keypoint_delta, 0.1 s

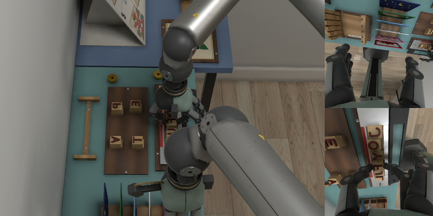R 82 1168 728, 3 100 0, 100 -3 2, 21, tips 0 -23 145, 23 82 143, 0 16 146, -23 82 143. L 77 963 397, 0 100 0, -9 0 100, 126, tips 0 76 145, 23 -74 147, 0 -74 147, -23 -74 147. Base. Camera 1214, 4 84 55, 100 -5 0

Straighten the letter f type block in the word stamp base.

R500500500515499500485500500t500514495i500495502m500479491r500497502 L500500500500500500500500500 B500500500
